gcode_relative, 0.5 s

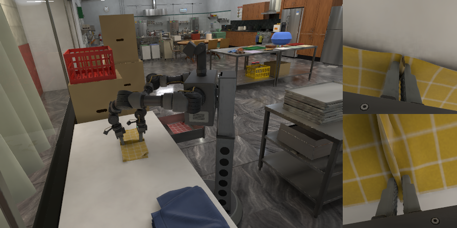R 483 82 816, 9 6 -99, 53 -85 0, 10. L 594 150 815, -14 -9 -99, 53 -85 0, 5. Base. Camera -112 1348 1604, 25 -88 -40, -97 -24 -5

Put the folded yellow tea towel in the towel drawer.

T1 G91 G1 X0.4 Y0.8 Z21.4 A0.0 B0.0 C0.0 S5.6
T2 G91 G1 X-0.1 Y-0.2 Z21.2 A0.0 B0.0 C0.0 S3.0
